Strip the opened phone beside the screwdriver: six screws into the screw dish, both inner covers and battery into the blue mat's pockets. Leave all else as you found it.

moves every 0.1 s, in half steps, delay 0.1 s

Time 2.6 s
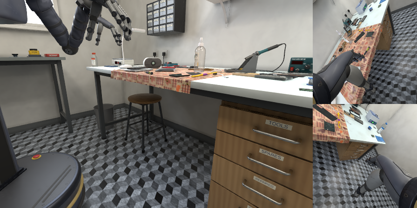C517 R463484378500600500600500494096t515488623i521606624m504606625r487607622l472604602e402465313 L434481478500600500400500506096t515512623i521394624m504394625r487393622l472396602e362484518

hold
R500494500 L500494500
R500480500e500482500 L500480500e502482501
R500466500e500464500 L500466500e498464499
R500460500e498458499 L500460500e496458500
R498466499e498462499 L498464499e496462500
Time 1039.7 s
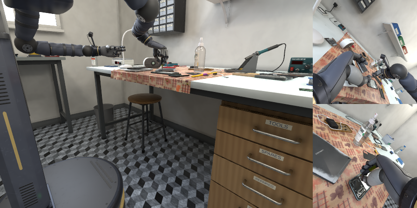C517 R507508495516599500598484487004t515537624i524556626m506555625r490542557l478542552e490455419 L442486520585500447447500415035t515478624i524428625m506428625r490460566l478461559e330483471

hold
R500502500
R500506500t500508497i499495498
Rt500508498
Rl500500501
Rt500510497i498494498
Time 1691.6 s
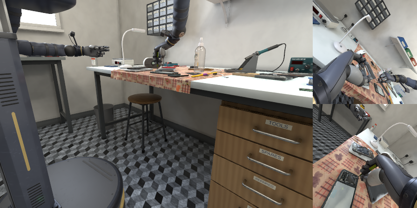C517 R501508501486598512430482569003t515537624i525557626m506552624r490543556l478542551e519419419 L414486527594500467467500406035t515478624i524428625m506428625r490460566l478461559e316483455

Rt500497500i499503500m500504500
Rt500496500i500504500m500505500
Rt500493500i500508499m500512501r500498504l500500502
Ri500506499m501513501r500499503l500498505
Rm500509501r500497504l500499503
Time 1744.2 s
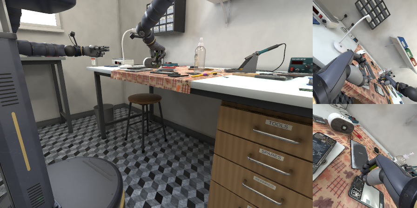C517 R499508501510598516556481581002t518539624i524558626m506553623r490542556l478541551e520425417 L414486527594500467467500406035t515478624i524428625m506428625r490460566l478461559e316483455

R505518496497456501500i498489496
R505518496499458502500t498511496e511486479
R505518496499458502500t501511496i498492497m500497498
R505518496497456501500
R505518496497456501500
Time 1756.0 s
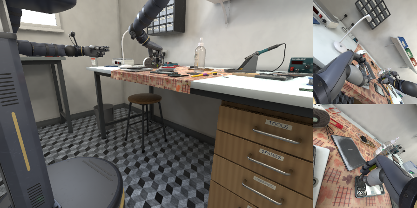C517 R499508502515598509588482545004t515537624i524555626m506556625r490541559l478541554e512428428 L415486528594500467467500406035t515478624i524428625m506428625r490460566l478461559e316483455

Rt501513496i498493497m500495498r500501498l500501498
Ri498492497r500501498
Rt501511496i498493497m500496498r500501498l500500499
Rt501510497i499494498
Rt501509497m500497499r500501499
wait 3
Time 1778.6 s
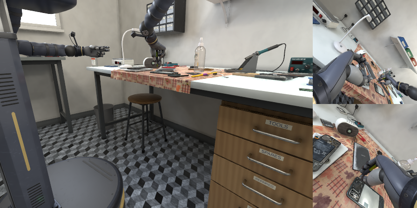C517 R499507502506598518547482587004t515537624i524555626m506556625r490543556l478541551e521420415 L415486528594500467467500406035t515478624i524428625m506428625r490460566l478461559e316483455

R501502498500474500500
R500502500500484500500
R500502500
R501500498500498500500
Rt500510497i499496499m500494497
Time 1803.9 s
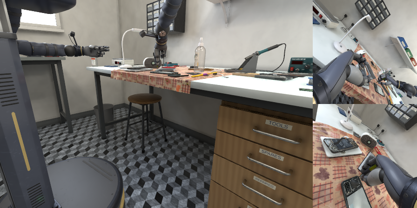C517 R500508501497598518493481598002t515538624i523556625m505555624r490543556l478542551e524415411 L414486527594500467467500406035t515478624i524428625m506428625r490460566l478461559e316483455

R504518498498480499500
R504518498497484501500
R501518498497486501500t500517494m500495498
R501518498498490499500
hold
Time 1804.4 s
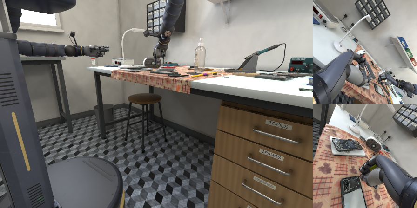C517 R500508501495598518478482596002t515538624i523556625m505555624r490543556l478542551e523414412 L414486527594500467467500406035t515478624i524428625m506428625r490460566l478461559e316483455

R502518497499498502500t500516494i499492497
Rt500515494m501496498
Rt500514495
R501518498t500513495i498493497
Rt502513496
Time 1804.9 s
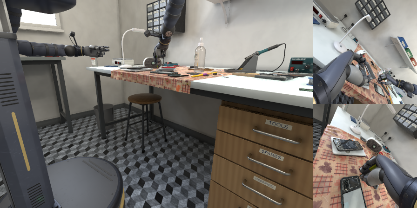C517 R500508501494598518477481595003t514538624i524556625m506556624r490543556l478542551e523414412 L414486527594500467467500406035t515478624i524428625m506428625r490460566l478461559e316483455

Rt502512496i498494498
Rt502513496
Rt502513495
hold
Rt501512496
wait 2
R500518500498496499500
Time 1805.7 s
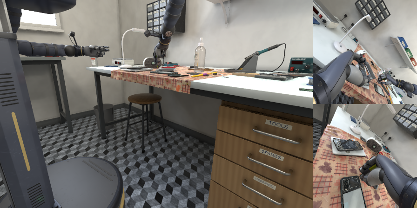C517 R500508501494598518476481595003t515538624i524556625m506556624r490543556l478542551e523414412 L414486527594500467467500406035t515478624i524428625m506428625r490460566l478461559e316483455

R500518500498492499500
R501518498497488501500
R501518498497486501500
R501518498497482501500
R501518498497478501500
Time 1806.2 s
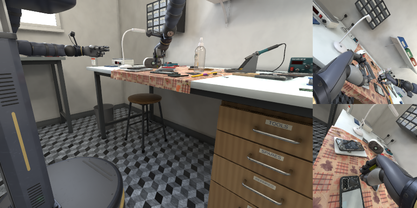C517 R500508502493598517469482593003t515538624i524556625m506555624r490543556l478542551e523413413 L414486527594500467467500406035t515478624i524428625m506428625r490460566l478461559e316483455

R501518498498476499500
R501518498500474500500
R501518498499472502500e494522510
R500518500497472501500e491524513
R500518500498474499500e491524513
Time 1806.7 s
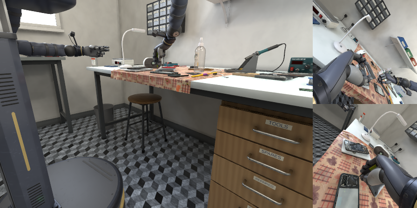C517 R501508502489598515449481584003t515538624i524556625m506555624r490543556l478542551e521415416 L414486527594500467467500406035t515478624i524428625m506428625r490460566l478461559e316483455

R500518500498476499500e492530512
R500518500497480501500e492526509
R499518497497484501500e492520512
R499518497500486500500e492514512
R498518499500490500500t501511496m499496499e494514510
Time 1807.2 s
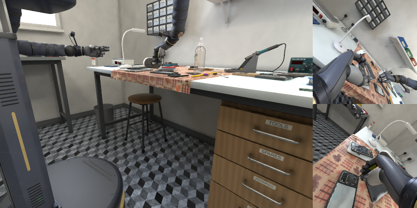C517 R501508502487598512433482572003t515538624i524556625m506555624r490543556l478542551e520419418 L414486527594500467467500406035t515478624i524428625m506428625r490460566l478461559e316483455

R498518499497494501500
hold
Rm500497498
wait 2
Rt501514495m500496498
Rt501515495i498493497
Rm500495498
hold
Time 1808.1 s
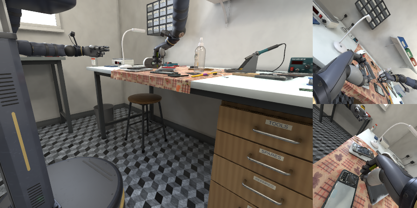C517 R501508502486598512429482569003t515538624i524556625m506555624r490543556l478542551e519419420 L414486527594500467467500406035t515478624i524428625m506428625r490460566l478461559e316483455

Ri498492497
hold
Rt501511496i499494498m500496498
Rt500504499i500498500m500499500
Rt500499500i500501500m500501500
Rt500498500i500502500m500502500
Rt500497500i500504500m500504500
Rt500496500i500504500m500505500
Rt500492500i499508500m500509501r500498504l500499504
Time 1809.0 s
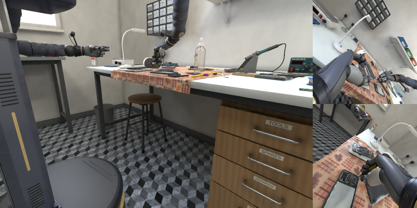C517 R501508502486598512429482568008t515535624i524558626m505557624r490543556l478542551e519419420 L414486527594500467467500406035t515478624i524428625m506428625r490460566l478461559e316483455

Rt500494500i499506500r500499503l500499503
Rm501504501r500498507l501498506
Ri500501500r500499504l500500503
R500518496498502499500r500500504l500500503
R499518494498518499500r500500502l500500502
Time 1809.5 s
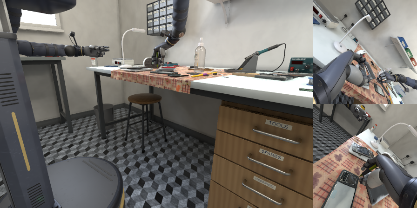C517 R501508502486598512429482568022t515528624i523566626m506565625r490541562l478540556e519419420 L414486527594500467467500406035t515478624i524428625m506428625r490460566l478461559e316483455

R499518494498540499500r500500502
R500518493498560499500r500500502
R497518493498574499500r500500502l501500501
R496518495498582499500r500499501
R495518497499584502500r500499501
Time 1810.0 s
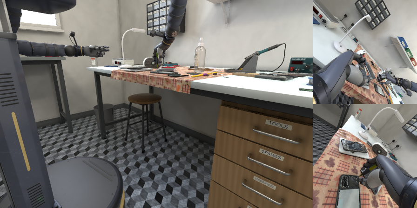C517 R500508502493598517464482592023t515528624i524566625m506565626r490541565l478540558e522414413 L414486527594500467467500406035t515478624i524428625m506428625r490460566l478461559e316483455

R496518495499582502500l500499501e499530497
R496518495497582501500
R496518495497584501500
R495518497497584501500e474544545
R494518498497582501500e463542557
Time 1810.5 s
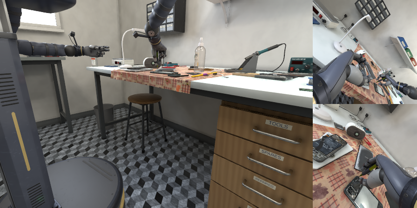C517 R500508502506598518540481590023t515528624i524566625m506565626r490540566l478539560e521419415 L414486527594500467467500406035t515478624i524428625m506428625r490460566l478461559e317483455

R494518501496582500500e455544562
R497518501497584501500e448542566
R496518500497582501500e443544563
R496518500497568501500e449540550
R498518499497550501500e460528536
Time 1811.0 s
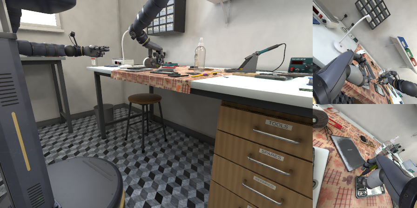C517 R499508502516598509592482536023t515528624i524566625m506565626r490540566l478539560e510429430 L414486527594500467467500406035t515478624i524428625m506428625r490460566l478461559e316483455

R499518497497528501500e475520520
hold
hold
hold
hold
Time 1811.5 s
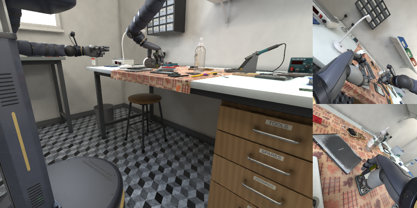C517 R499508502518598505597482513023t515528624i524566625m506565626r490540566l478539560e505432435 L414486527594500467467500406035t515478624i524428625m506428625r490460566l478461559e316483455

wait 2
Rt500505500i500495500m500494500
hold
Rt500505500i500494500m500494500
Rt500504500i500494500m500495500
Rt500504500i500495500
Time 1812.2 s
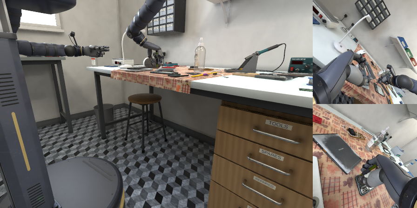C517 R499508502518598505597482513012t515533624i524560626m506559626r490540566l478539560e505432435 L414486527594500467467500406035t515478624i524428625m506428625r490460566l478461559e316483455

Rt500504500i500499500
Rt500501499i499497499m500498499
Rt501507498i499494498m499495498r500500498l500500499
Rt502514495i498490497m499492496r500500497l501500497
Rt502517493i498489496m499491495
R498518499498496503500m500493496r500500497l501501497
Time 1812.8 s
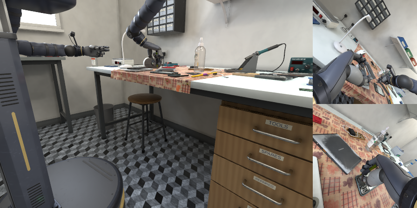C517 R499508502518598505597481513004t515537624i524557626m506555625r490540565l479539559e505432435 L414486527594500467467500406035t515478624i524428625m506428625r490460566l478461559e316483455

R500518500498492503500t502517493i498488495r500500497l501501497
R500518500497486501500i497487495m500496499r500500497
R500518500497482501500t502517494r500500497l500500498
R499518497499478502500
R499518497499472502500t502517494i498488496r500501497l500500498
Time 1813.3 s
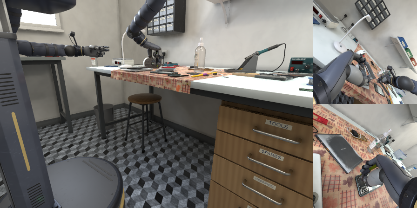C517 R499508502518598505596481522001t515538623i524557626m506552624r490540560l479540554e506431434 L414486527594500467467500406035t515478624i524428625m506428625r490460566l478461559e316483455

R499518497499468502500t502515495i498489496m500497499l500501498
R500518496498464503500t502513495i498490496m500498499e522488476
R502518497498460503500t502510497i498492497m500499500r499501499l500501499e525484473
R500518496499458502500t501508497i498493497m501500500l500501499e524488470
R500518496499458502500t501507498r500501499e523492467
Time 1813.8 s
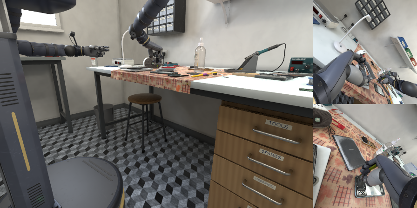C517 R499508502515598510584482550002t514538624i524557626m506552624r490541557l479541552e513427428 L414486527594500467467500406035t515478624i524428625m506428625r490460566l478461559e316483455

R500518496499456502500i498493498r500501499e522490469
R499518497498456503500t502508497i498492497e521486471
R499518497498456503500t502510497i498491497r500501499
R500518496499456502500t502509497
R500518496499456502500t502510497
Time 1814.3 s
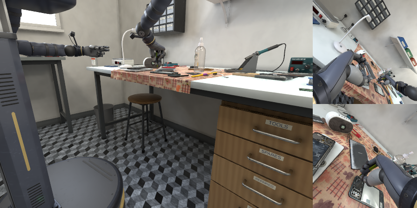C517 R500508502510598515558482579002t514537624i524557626m506553624r490542556l478542551e519421419 L414486527594500467467500406035t515478624i524428625m506428625r490460566l478461559e316483455

R499518497498458503500e511490479
R499518497498458503500e509492482
R499518497499456502500e511504476
R500518496499456502500e509506479
R500518496496456502500e505498489
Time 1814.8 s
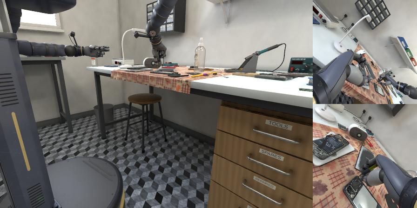C517 R500508502504598518522481596002t515537624i524557626m506552624r490543556l478541551e523418412 L414486527594500467467500406035t515478624i524428625m506428625r490460566l478461559e316483455

R499518497496456502500e500494500
R499518497499456502500t501509497i498492497m500501501e497492508
R499518497499456502500t501508497
R499518497496456502500i498491497m500502501
R499518497496456502500
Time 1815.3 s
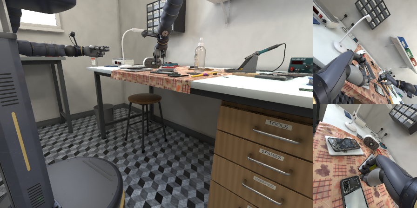C517 R500508502497598518482482597002t515537624i525557626m506553625r490543556l478541551e523414412 L414486527594500467467500406035t515478624i524428625m506428625r490460566l478461559e316483455

R499518497497458501500t501509497m500501500
R498518496497460501500t501510497
R500518496497462501500t502511497i497490496m500499500
R500518496499466502500
R499518497499470502500m500497499e491528513
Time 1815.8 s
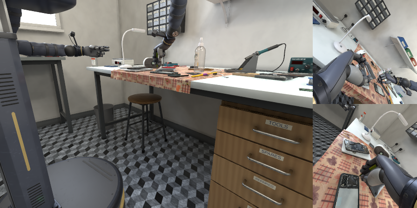C517 R500509502490598515448482583002t514538624i525557626m506554625r490543556l478541551e521414417 L414486528594500467467500406035t515478624i524428625m506428625r490460566l478461559e316483455

R499518497497474501500t503510497m500499500e492528509
R499518497497480501500t502508497i498491497e493528507
R498518496497484501500t502507498i498492497e494526506
R499518494497488501500t502506498m501500500e495520504
Rt502505498i498493497r500500501e497516505
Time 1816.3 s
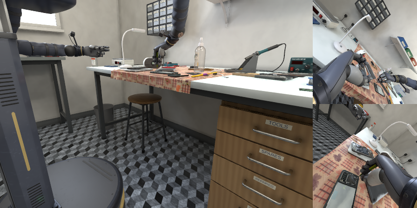C517 R501508502487598513431482570002t514537624i524556626m506553625r490543556l478541551e519419419 L414486527594500467467500406035t515478624i524428625m506428625r490460566l478461559e316483455

Rl500500501
Rt503506498
Rt503510497i498491497m500499500
Rt503514495i497489496m500497498
Rt503515495i497488496m500496498r499501499l501500499
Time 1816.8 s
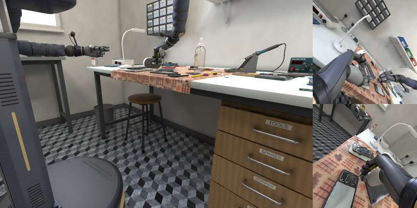C517 R501509502486598513430481569003t514537623i525557626m506553625r490542557l478542552e519420419 L414486528594500467467500406035t515478624i524428625m506428625r490460566l478461559e316483455

R498514496t503514496m500497499
R499510497t503513496i497489496l500500499
R498508499t503512496i497490496
R497504501t503509497i497491496m500499499
R497494501t503506498i498492497m500501500
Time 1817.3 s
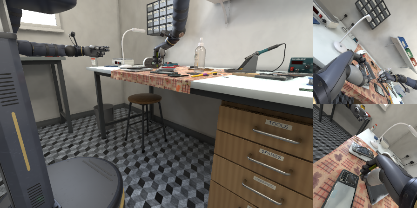C517 R501508502486598512430482569002t514538624i524557626m506553625r489543556l478542551e519419419 L415486528594500467467500406035t515478624i524428625m506428625r490460566l478461559e316483455

R497482501t502504499i499494498l501500501
R500476500t502503499i499494498r500499502
Rr500499503l501499502
R500496500l501499503
Rt501505499i498493498r500499502
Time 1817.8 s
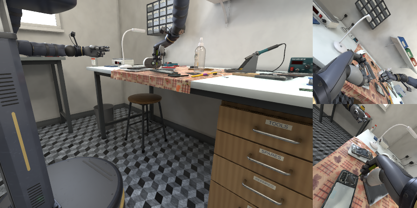C517 R500505502486598511429482569004t515537624i525557626m506554625r490542558l478541552e520416419 L415486528594500467467500406035t515478624i524428625m506428625r490460566l478461559e316483455

Rt501508498i498492497m500499500r500499500l501500500
Rt501509497r500500498l500501498
Rt501508498
Rt501506498i498493498r500501498
Rt501505499i498494498m500501500
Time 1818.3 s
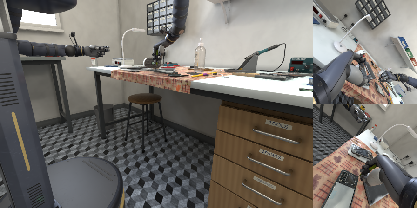C517 R500505502486598511429482569003t515537624i525557626m506554625r490542558l478541552e520416419 L415486528594500467467500406035t515478624i524428625m506428625r490460566l478461559e316483455

Rt501504499r500500501l501499501
Rt501503499i499495498r500499502l501499502
Rt501502499r500499503l501499503
Ri499496499r500499503
Rt501505499i498495499m500499500l500500502
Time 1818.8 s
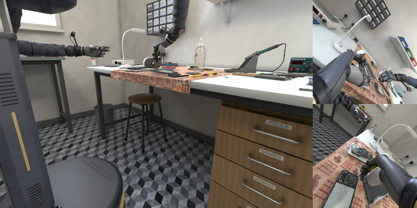C517 R500505502486598511429482569005t515536624i525557626m506555625r490542560l479540554e520416419 L415486528594500467467500406035t515478624i524428625m506428625r490460566l478461559e316483455

Rt502509497i498494498m500497499r500500499l500501500
Rt502510497i498493498r500501497l500501498
Rt502509497
Rt501507498i499494498m500499499r500501498l500501498
Rt501506499l500500499
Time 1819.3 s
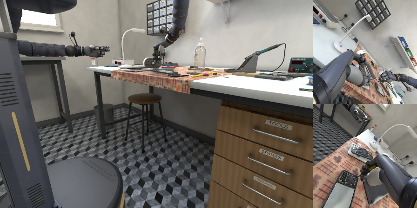C517 R500505502486598511429482569004t515536624i524557626m506554625r490542558l478541553e520416419 L415486528594500467467500406035t515478624i524428625m506428625r490460566l478461559e316483455

R501498498t501505499i499495498
R505498496t501504499m500499500r500499501l501499501 L497500501 B500500503
R507498493500502500500r500499502 L493500500500498500500 B500500508
R508500491t500503499i499496499l501499502 L486500500500496500500 B500500514
R506500490501502498500t500503499m500500499r500500502l500499502 L482500503500496500500 B500500517
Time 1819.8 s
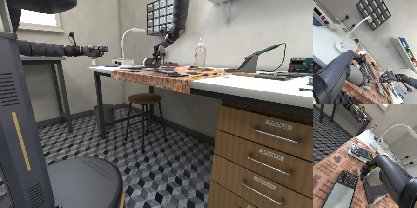C517 R500505503486598511429482568005t515536625i524557626m506554626r490541559l479541553e520416419 L412486528595500469469500405035t515478624i524428625m506428625r490460566l478461559e315483454

R509498487500504500500t500502499i499497499r500499503l500499502 L483500504 B500500518
R516498482500504500500l500500502 L490500501500498500500 B500500517
R520500480500506500500t501504499 B500500516
R520500480500506500500t501509497i499495498m500498500 L504500498 B500500512
R518498483500504500500t502514496i499493498m500496499r500501498l501501498 L510500499500502500500 B500500508
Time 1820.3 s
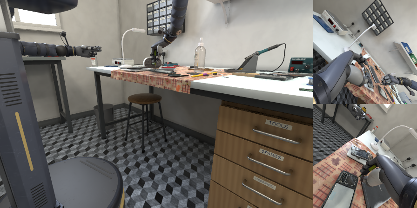C517 R497505505486598511427482567006t515535624i524556626m506555625r490540562l478540556e521415423 L400486529598500478478500402035t515478624i524428625m506428625r490460566l478461559e311483447

R515498484500504500500t502515495i498492497m500495498r500500497 L514500500500504500500
R514500485r500500497 L517500499500504500500
R512500489500502500500t501511496r500501497l500500498 L514498500500504500500
R507500493500502500500t501510497m500496499r500501497l500500498 L508498498
R503498495t501509497i499493497m500497499 L504500498
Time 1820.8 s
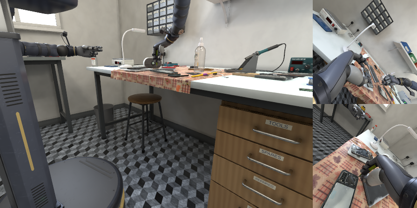C517 R500505503487598511429482568004t515537624i524556626m507554625r490541559l479541553e523415421 L403486529597500476476500403035t515478624i524428625m506428625r490460566l478461559e311483448

R499498497r499501498l500501498
Rt501508498i499494498
hold
hold
Rm499498499r500501500
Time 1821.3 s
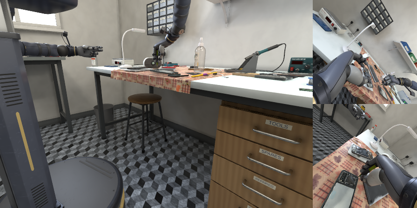C517 R500505502487598511429482568004t515536624i524556626m507554625r490542556l478542551e523414420 L403486529597500475475500403035t515478624i524428625m506428625r490460566l478461559e312483448

Rt501506498i498495498
Rt501505499m500499500r500500501l501499501
Rt501504499i499496499r500499502l501499502e505516489
Rt501505499r500499503l501499503e508528477
Re508536477
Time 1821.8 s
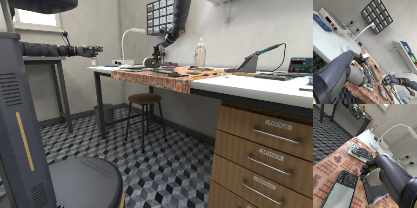C517 R500505502487598511429483568005t515536625i524557626m506554626r490542558l479541553e524416419 L403486529597500475475500403035t515478624i524428625m506428625r490460566l478461559e312483448

Rt500505499e505534477
Rt500504499r500499502l500500501e504536479
Rt500503499l500499502e502536478
Ri499497499m500499499r500499502e501538477
Rt500503499r500500502e499538480
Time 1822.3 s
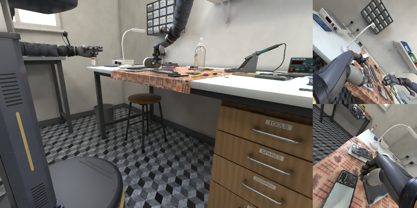C517 R500505502487598511429483568005t515535625i524556626m507554626r490541561l478540555e525426413 L403486529597500475475500403035t515478624i524428625m506428625r490460566l478461559e312483448

Rr500500502l501500501e496540483
Rt500502499l501500501e494542484
Rl500500501e491544485
Rr500500501l500500501e490544486
Rt501506499i499497499e487544487
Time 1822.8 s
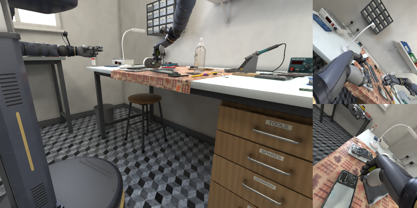C517 R501505502487598511429483568006t515534624i524556626m507554625r490541563l479539557e524437408 L403486529597500475475500403035t515478624i524428625m506428625r490460566l478461559e312483448

Rt501510497i499496498m500498499r500500498l501500499e484544487
Rt501511497i499495498r500500497l501501498e481546493
Rt501509497e478546493
Rr500500497l500500498e481538497
Rm499497499l500500498
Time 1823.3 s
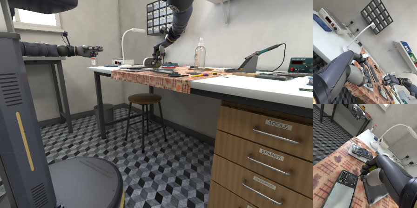C517 R501505502487598511429482568004t515536624i524556626m507555625r490541561l479540556e519450405 L403486529597500475475500403035t515478624i524428625m506428625r490460566l478461559e312483448

Rt501509497i499494498r500501497l500500498
Rr500501497l500501498
Rt501510497i498493498l500501498
Rr500501498l500501498
R500500500
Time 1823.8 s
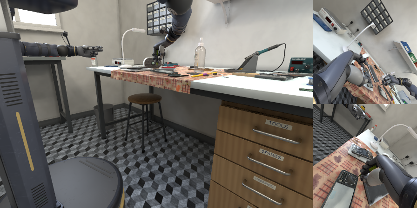C517 R500505502487598511429482568004t515537624i524556626m506554625r490542557l478541552e518452405 L403486529597500475475500403035t515478624i524428625m506428625r490460566l478461559e312483448

R500502500t501508498l500501499
R500504500t501507498i499494498
R500504500m500498499
R500504500t501506498i499495498m500499499r500500501l501499501
R502504501t501505499i499496499m501500500r500500502l501499502
